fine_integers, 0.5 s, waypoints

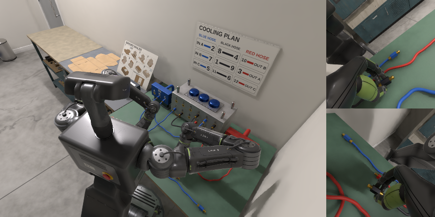R 222 -263 43, 5 -8 -100, -99 16 -6, 10, tips 15 33 124, 23 59 126, 5 56 124, -10 43 56, -22 41 51. L 313 47 39, 9 5 -99, 91 -40 7, 10, tips 14 -32 124, 24 -59 125, 5 -55 124, -10 -42 56, -22 -42 51. Base. Camera -246 -342 922, 66 28 -70, 41 -91 2
22215,-26262,4331,20236,-23807,1507,976,1451,3280,12390,2304,5939,12550,539,5572,12436,-1000,4316,5585,-2174,4123,5073,31264,4701,3875,26151,17107,1596,985,1449,-3230,12382,2364,-5896,12520,542,-5535,12423,-1031,-4191,5640,-2183,-4227,5109,0,0,0

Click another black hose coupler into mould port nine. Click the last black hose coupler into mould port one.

25738,-25590,19357,22008,-22790,2034,0,1789,6114,11168,2115,4492,11911,541,4380,11847,-1012,4343,5566,-2135,4124,5072,34583,3016,17646,27505,11673,2070,0,1866,-6099,11153,2104,-4402,11927,507,-4300,11813,-1052,-4215,5616,-2134,-4186,5138,-7,-2,-2
